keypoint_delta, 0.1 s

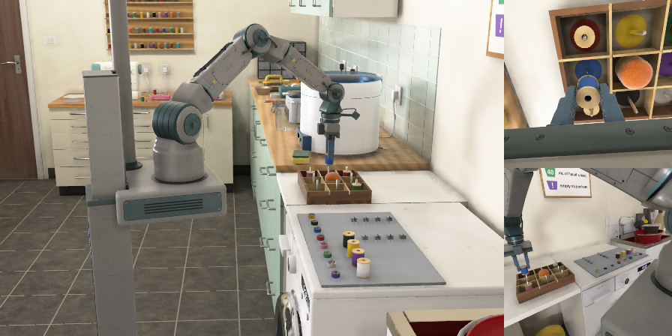R 273 512 2020, 0 100 0, 4 0 -100, 30. Base. Camera 624, 0 27 96, 100 0 0

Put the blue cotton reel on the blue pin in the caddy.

R500503499500500490500500510 B500500500
